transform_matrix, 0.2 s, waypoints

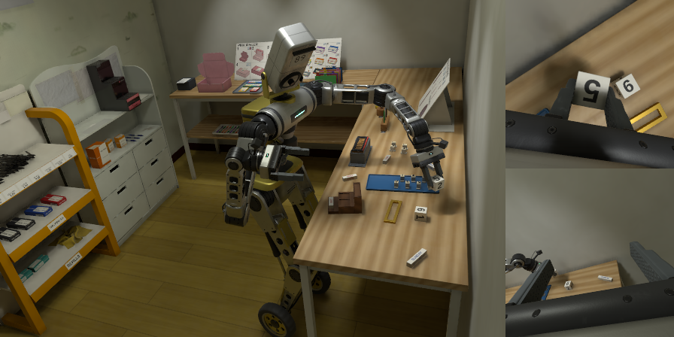R 363 -385 397, 92 38 -10, 36 -91 -18, 110. L 612 110 123, 40 -19 -89, -51 -86 -5, 39. Base. Camera 995 -1326 1009, -58 66 -47, 79 60 -14
right matrix: 0.159 0.364 0.918 0.363 -0.131 -0.914 0.385 -0.385 0.979 -0.181 -0.097 0.397; gripper: 0.110
left matrix: 0.758 -0.512 0.404 0.612 -0.478 -0.858 -0.190 0.110 0.443 -0.049 -0.895 0.123; gripper: 0.039
base: 0.000 0.000 0.000

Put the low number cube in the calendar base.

right matrix: 0.159 0.364 0.918 0.363 -0.131 -0.914 0.385 -0.385 0.979 -0.181 -0.098 0.397
left matrix: 0.595 -0.755 0.274 0.573 -0.729 -0.651 -0.211 0.098 0.338 -0.074 -0.938 0.159; gripper: 0.029
